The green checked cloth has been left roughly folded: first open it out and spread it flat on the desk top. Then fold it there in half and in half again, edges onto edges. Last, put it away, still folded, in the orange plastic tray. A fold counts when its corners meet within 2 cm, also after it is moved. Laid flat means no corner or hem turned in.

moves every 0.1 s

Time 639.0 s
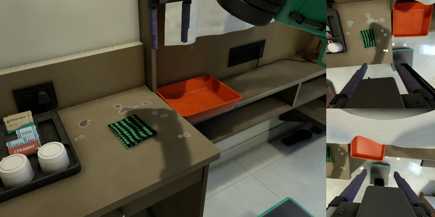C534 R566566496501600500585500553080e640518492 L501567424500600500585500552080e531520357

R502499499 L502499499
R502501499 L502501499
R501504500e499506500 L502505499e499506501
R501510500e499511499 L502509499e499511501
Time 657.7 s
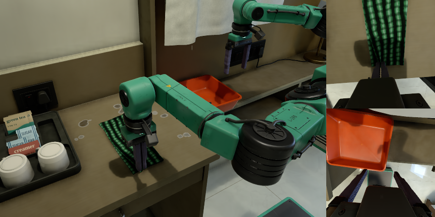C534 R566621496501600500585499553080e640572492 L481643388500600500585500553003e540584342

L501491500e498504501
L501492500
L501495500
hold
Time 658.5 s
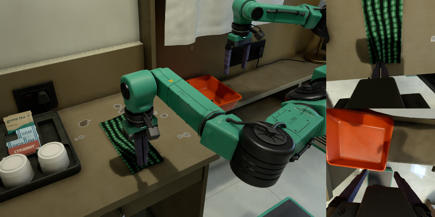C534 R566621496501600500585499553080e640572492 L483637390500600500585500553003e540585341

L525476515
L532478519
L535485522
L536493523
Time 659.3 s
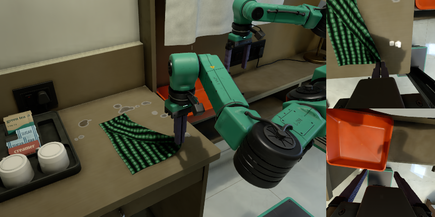C534 R566621496501600500585499553080e640572492 L510636407500600500585500553003e542584340

L517521510
L512517507500500500533
L507509504
hold
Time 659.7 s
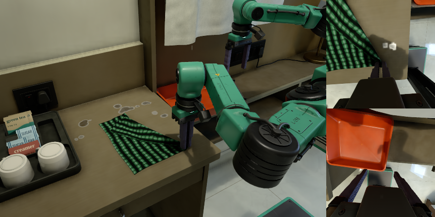C534 R566621496501600500585499553080e640572492 L514642410500600500585500553023e541585340

hold
hold
hold
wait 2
L509499504
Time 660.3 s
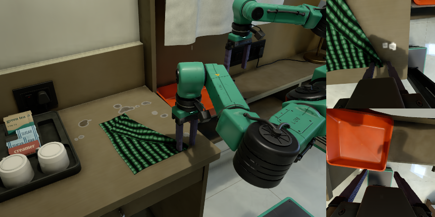C534 R566621496501600500585499553080e640572492 L514642410500600500585500553036e541585340

L515496508
L511485508
L501474507500498500497
L482475508500492499500
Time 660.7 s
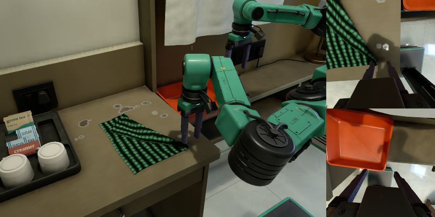C534 R566621496501600500585499553080e640572492 L517636413499600500584501554036e539585342

L465481511501487499494
L457486513500484500500
L455489514500483501503
L454492513500484502500
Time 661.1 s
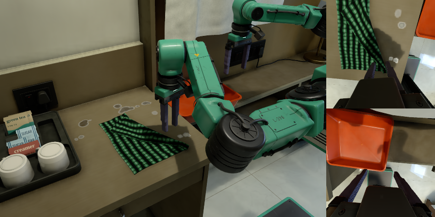C534 R566621496501600500585499553080e640572492 L499630418501600500570499571030e530588353

L453494512501484503506
L452497512501484503500
L451498512501484503503
L452498511501485503500
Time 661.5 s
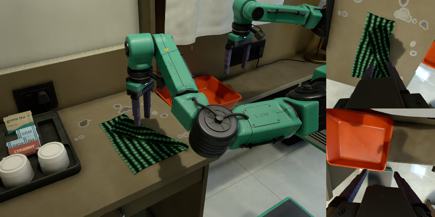C534 R566621496501600500585499553080e640572492 L478628424499600501551499586039e523593368

L456498510501486504500
L467499508501489504500e494500530
L478499505500493503500e497496522
L488498501500496502500
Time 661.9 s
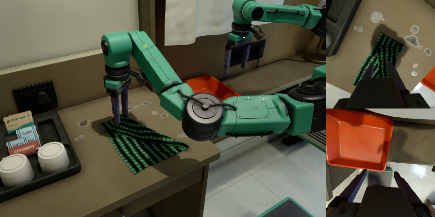C534 R566621496501600500585499553080e640572492 L463628427497600502536499593039e520594382

L495498500500498502500
hold
L500499500
hold
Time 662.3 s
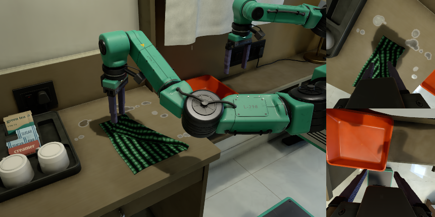C534 R566621496501600500585499553080e640572492 L461628428495600502535500594039e520593383

hold
L495511504501500502493
L489523509501500504488
L490525509501501504500
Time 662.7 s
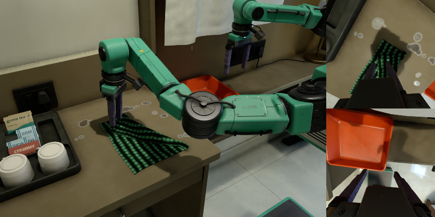C534 R566621496501600500585499553080e640572492 L458635430492600503535500594027e520595384

L493522507501501503500
L497519503
L500515501
L501508500
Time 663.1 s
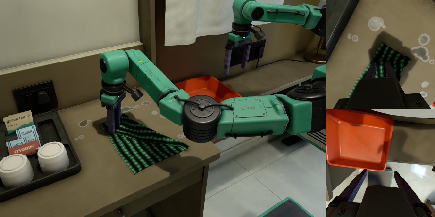C534 R566621496501600500585499553080e640572492 L456643432490599503535500594027e520597384

hold
hold
L502500499500500500490
L502500499500500500490
L501500500500500500490
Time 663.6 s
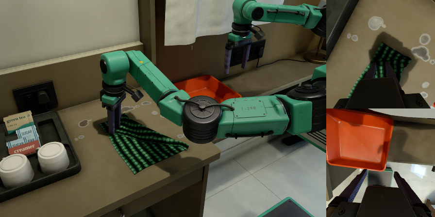C534 R566621496501600500585499553080e640572492 L456643431490599504535500594023e520598383

L501500500500500500490
L501500500500500500491
L501500500500500500494
hold
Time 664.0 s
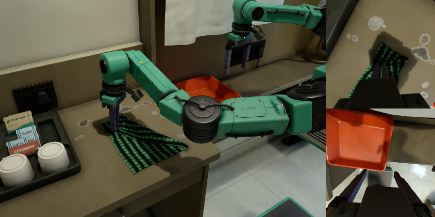C534 R566621496501600500585499553080e640572492 L456643432490599504535500594005e520598384

L502500499500500500495
hold
hold
L501499499
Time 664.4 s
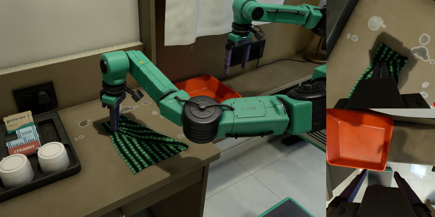C534 R566621496501600500585499553080e640572492 L456643432490599504535500594003e520598384

L501495499
L501490500
L502491500
L502495500
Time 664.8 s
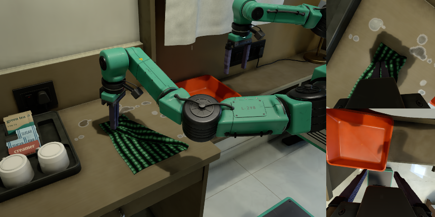C534 R566621496501600500585499553080e640572492 L456640432490599503535500594003e520597384

hold
hold
hold
L506490505500504500500
L512481512500508499500
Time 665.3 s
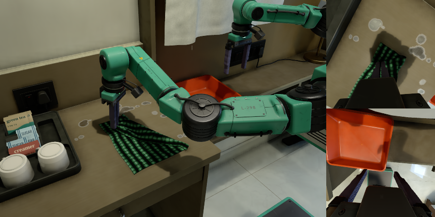C534 R566621496501600500585499553080e640572492 L457639433491599504538500593003e520597385

L518477519499511498500
L521478523499514498500
L522483525499516498500
L523489526499516498500
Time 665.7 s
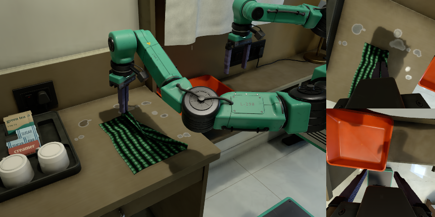C534 R566621496501600500585499553080e640572492 L465630442494600504555500583003e520595391

L524496526498516497500
L523503526497516497500
L522509525498516497500
L521513523498515498500
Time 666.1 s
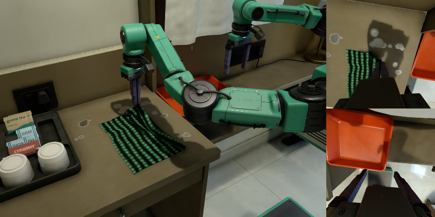C534 R566621496501600500585499553080e640572492 L474631454499600501574500568003e521595399

L518518519499512499500
L515521516500510500500e501506504
L511519512500508500500
L509515509500506500533
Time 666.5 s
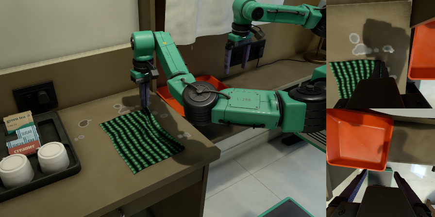C534 R566621496501600500585499553080e640572492 L480640461500600500584500555003e521598401

L506508505
hold
hold
hold
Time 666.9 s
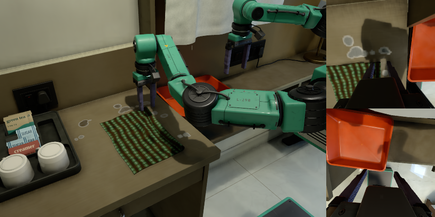C534 R566621496501600500585499553080e640572492 L482642463500600500585500553036e521599402

hold
hold
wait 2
L509497504
L515494508500501500503
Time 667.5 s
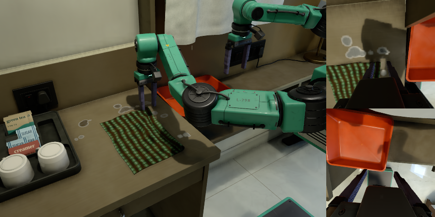C534 R566621496501600500585499553080e640572492 L484642464500600500585500553036e521599402

L512483503500504500503
L506473495501508500508
L500476483500517500500
L497484474500527500507
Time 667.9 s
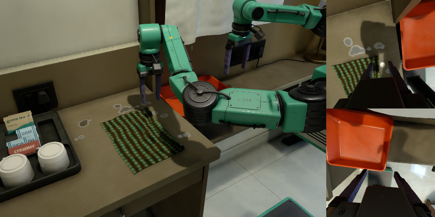C534 R566621496501600500585499553080e640572492 L485633460500600500594500535051e521597399

L497489470500531500500
L499491468500531500506
L502493466500530500500
L505495463499531500506
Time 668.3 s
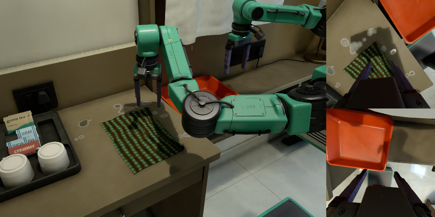C534 R566621496501600500585499553080e640572492 L485629446499600501599501488063e520596386

L507496462499531500500
L508497461499531499506
L508497461500531499500
L508498462500530500506
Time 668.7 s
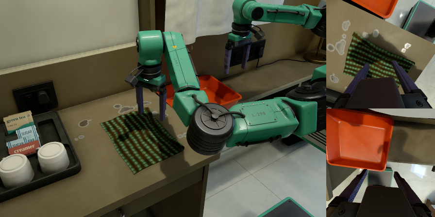C534 R566621496501600500585499553080e640572492 L488629429500600501583501444075e522593369

L508498462500530500500
L508497464499528500503
L507497473499522500500
L505498482500515499500
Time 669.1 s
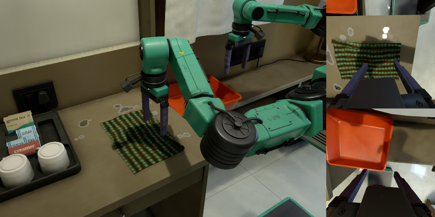C534 R566621496501600500585499553080e640572492 L490628415499600500557501418078e529589355

L502499490500508499500
L501499496500503500500
hold
L502499499
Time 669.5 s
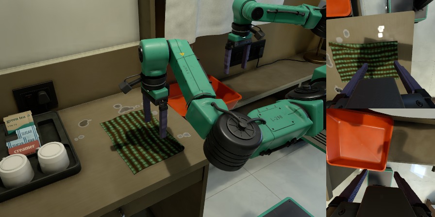C534 R566621496501600500585499553080e640572492 L491628414500600501553501415078e530588353

hold
hold
L499511493
L497524487
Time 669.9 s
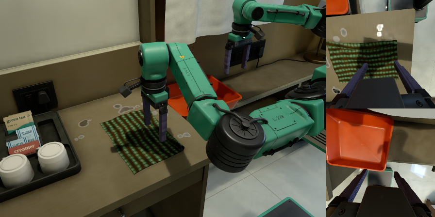C534 R566621496501600500585499553080e640572492 L490632411500600500553500415078e531588351

L500527488e507500490
L505524494
L511518502
L518512509
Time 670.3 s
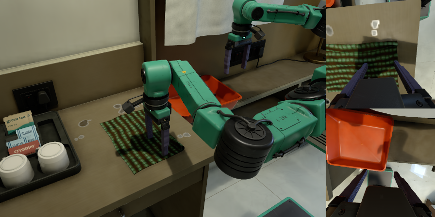C534 R566621496501600500585499553080e640572492 L493642410500600500553500415078e534587348

L524506514
L528501516
L530499517
L531499518
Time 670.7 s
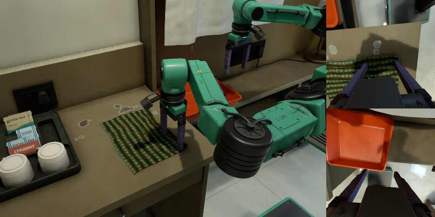C534 R566621496501600500585499553080e640572492 L505643418499600500553501415078e534587348

L530499518
L529497517
L526490515
L519484513
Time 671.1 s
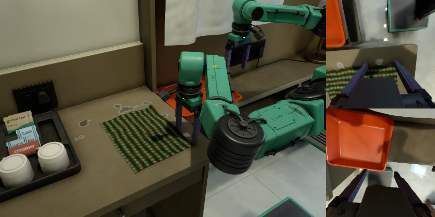C534 R566621496501600500585499553080e640572492 L516640425499600500553501415078e531588351

L496482514
L472484516
L458489518
L452492519
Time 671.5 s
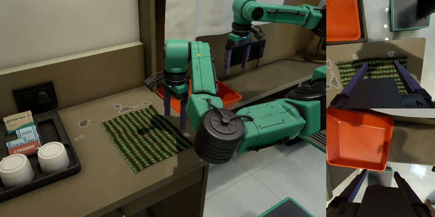C534 R566621496501600500585499553080e640572492 L503634432501600500553500415078e525592361

L450494519
L449496518e488507539
L450503516e491503539
L453510513e494503537
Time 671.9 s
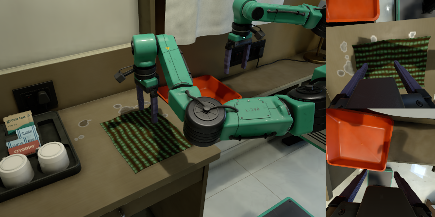C534 R566621496501600500585499553080e640572492 L481635440502600500553499415078e520595378

L465514510e497506530
L480514508e499505519
L497514507
L511512509
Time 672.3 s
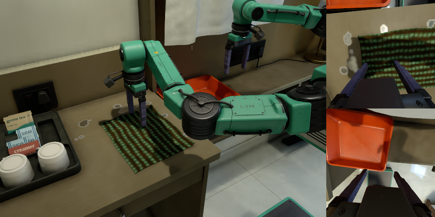C534 R566621496501600500585499553080e640572492 L475641444501600500553500415078e520597386

L521507512500500501500
L527502515
L530499517
L531499518
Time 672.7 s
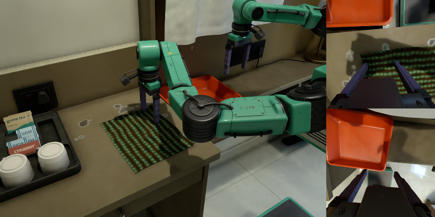C534 R566621496501600500585499553080e640572492 L486642451500600500553500415078e520598385

L531499517
L529497517
L524488514
L516478509500500500468
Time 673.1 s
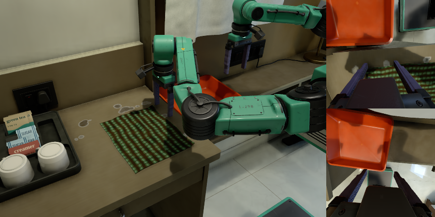C534 R566621496501600500585499553080e640572492 L497639458500600500553500415078e520599388

L498471496
L481470484500500499460
L478476482500500499479
L484484486e499490498
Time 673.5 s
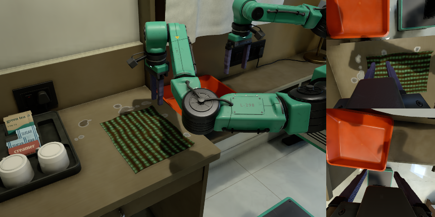C534 R566621496501600500585499553080e640572492 L490628453501600500553500415030e520596389

L492491493e500491497
L497495497e500495499
hold
hold
hold
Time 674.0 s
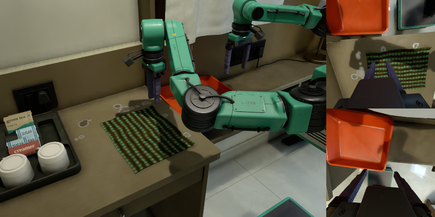C534 R566621496501600500585499553080e640572492 L489627451500600500553500415030e520593388

L500507508
L498515517499500500497
L496521523498500499500
L496523524498500499500
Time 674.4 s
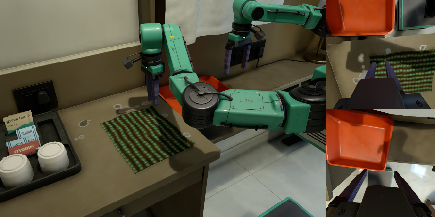C534 R566621496501600500585499553080e640572492 L487633458502600498553498415027e520594395

L498521517
L500517509
L500514503
L501512500
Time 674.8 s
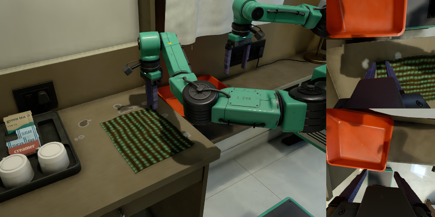C534 R566621496501600500585499553080e640572492 L486641463502600497553497415027e521597400

L501507500
hold
L501501500500500500490
L501501500500500500490
